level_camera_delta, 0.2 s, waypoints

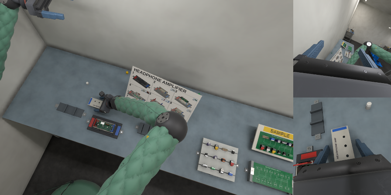R -247 1206 460, -68 70 22, 31 0 95, 82. L -279 569 613, 99 7 -11, -10 -14 -99, 110. Camera 1230, 5 92 39, 100 -5 0

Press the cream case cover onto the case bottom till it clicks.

R501500500500500500462 L500500500500500500500
